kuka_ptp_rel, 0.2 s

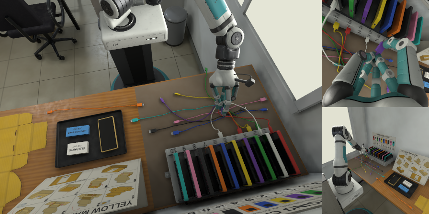R joints -45 26 106 -63 39 -148, 592 339 990, 66 -12 -74, -40 -89 -21, 0, tips 0 -9 146, 41 -14 146, 7 -3 148, 0 6 150, -8 -2 151. Torso joints 654. Base. Camera 803 66 1599, -38 6 -92, 20 98 -2

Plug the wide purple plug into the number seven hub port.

PTP_REL {A1 -0.12, A2 0.57, A3 0.29, A4 -0.66, A5 -1.00, A6 0.61}
GRIP(2.6)
